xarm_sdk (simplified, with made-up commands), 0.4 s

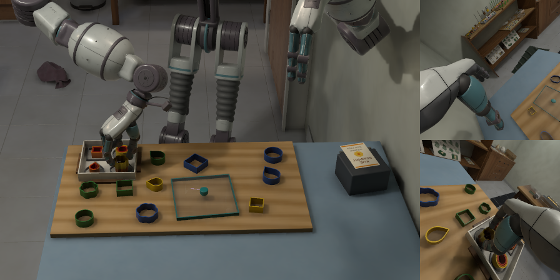R 658 -61 849, 1 -2 -100, 73 -69 2, 20, tips 22 30 153, 22 86 154, 9 55 81. L 714 441 1279, 0 0 -100, -100 0 0, 119, tips 21 13 152, 30 -130 154, 6 -130 154. Base. Camera 2160 613 2077, -79 -21 -58, -27 96 1
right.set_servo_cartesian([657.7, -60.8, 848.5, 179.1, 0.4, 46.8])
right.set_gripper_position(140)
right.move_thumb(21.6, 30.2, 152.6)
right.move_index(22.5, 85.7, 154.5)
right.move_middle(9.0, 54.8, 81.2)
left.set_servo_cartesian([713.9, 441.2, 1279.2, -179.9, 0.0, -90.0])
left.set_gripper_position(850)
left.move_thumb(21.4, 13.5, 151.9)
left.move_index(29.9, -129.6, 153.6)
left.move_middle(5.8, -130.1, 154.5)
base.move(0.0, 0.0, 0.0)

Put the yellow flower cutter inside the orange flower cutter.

right.set_servo_cartesian([657.7, -61.0, 840.3, 179.1, 0.3, 46.8])
right.set_gripper_position(31)
right.move_thumb(21.7, 34.9, 151.7)
right.move_index(22.8, 80.8, 153.5)
right.move_middle(9.0, 54.8, 81.1)
left.set_servo_cartesian([714.1, 441.0, 1279.2, -179.9, 0.0, -90.0])
base.move(0.1, 0.0, 0.0)
